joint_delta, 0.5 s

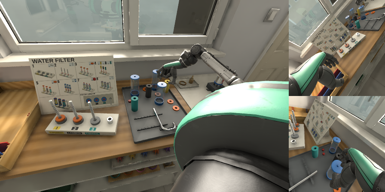R joints -24 66 44 87 96 -73 -17, 399 -555 177, -1 31 -95, 100 4 0, 29, tips 16 16 107, 16 77 108, 6 43 74, -10 40 66, -22 39 59. L joints -51 124 57 105 118 -47 -16, 496 154 262, -1 -1 -100, -58 81 0, 50, tips 15 -14 124, 21 -79 125, 4 -79 125, -12 -80 122, -27 -82 109. Torso joints 297. Base. Head -45 37. Camera 93 -62 543, 52 -57 -64, -71 -70 5

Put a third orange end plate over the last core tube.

R515471448352510556376501t500500500i500500500m500500500r500501499l500501500 L503500501500501497501501t500500500i500500500m500499500l500499500 T498 B500500500
